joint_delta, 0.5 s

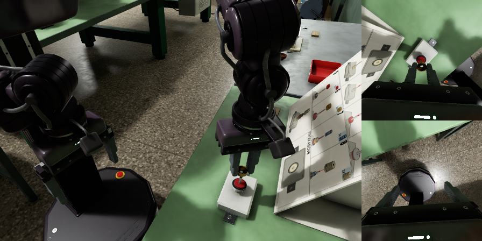R joints -12 -9 -11 120 -30 -113 38, 362 -101 119, 0 0 -100, 0 -100 0, 110. L joints 86 11 -112 55 -69 10 93, 590 106 103, 0 0 -100, -68 -73 0, 23. Torso joints 794. Base. Camera 696 -209 490, -50 59 -63, 79 62 -4

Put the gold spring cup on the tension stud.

L494497498493505499497495 B500500500
